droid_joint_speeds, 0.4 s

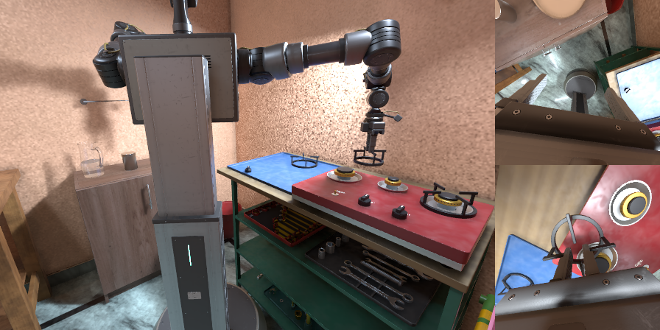R joints 72 116 -96 95 -67 6 -11, 123 -734 195, 0 0 -100, -99 15 0, 20. L joints 121 17 -119 84 -75 31 154, 584 186 391, 0 0 -100, 0 -100 0, 110. Torso joints 882. Base. Camera -816 -188 436, 95 -2 -30, -3 -100 -2

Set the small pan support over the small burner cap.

[0.03, 0.40, -0.36, -0.21, 0.25, 0.18, -0.59, 0.77, 0.00, 0.00, 0.00, 0.00, 0.00, 0.00, 0.00, 0.00, 0.000, 0.000, 0.000, 0.000]
